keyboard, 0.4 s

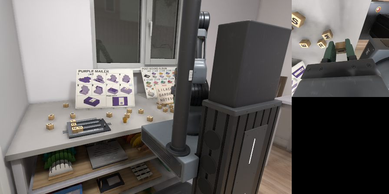R 221 295 1001, 0 100 0, 64 0 -77, 28. Base. Camera 1119, 1 26 97, 100 -3 0

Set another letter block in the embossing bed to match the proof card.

> a104 s40 e2 x5
